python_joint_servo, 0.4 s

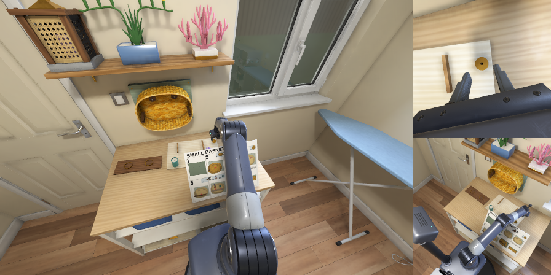R joints 12 76 38 9 45 -22, 767 -128 74, 36 3 -93, 9 -100 0, 46. Torso joints 579. Base. Head -14 43. Camera 23 132 810, 71 -18 -68, -25 -97 0
arm.servo_j([0.212, 1.330, 0.670, 0.149, 0.787, -0.388])
arm.gripper.move(0.046)
torso.move(0.579)
base.move(0.000, 0.000, 0.000)
head.move(-0.250, 0.746)

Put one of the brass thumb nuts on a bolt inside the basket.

arm.servo_j([0.210, 1.363, 0.633, 0.147, 0.792, -0.384])
head.move(-0.252, 0.746)
